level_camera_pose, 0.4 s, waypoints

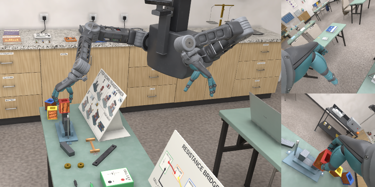R -365 843 1656, -1 100 3, -92 0 -40, 51, tips 16 10 124, 21 76 125, 4 75 125, -12 75 122. L 306 592 1353, -9 99 -11, -99 -8 8, 96, tips 15 12 123, 21 -106 124, 4 -106 125, -13 -107 122. Base. Camera 1024, 3 42 91, 100 -8 0
R409711664499600503408500460051t500500500i500500500m500500500r500500500 L576648588491599489401492508096t500500500i500500500m500500500r500500500 B500500500

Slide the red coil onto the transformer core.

R409717664497600507409500459036t501537491i499479496m500489498r500494499
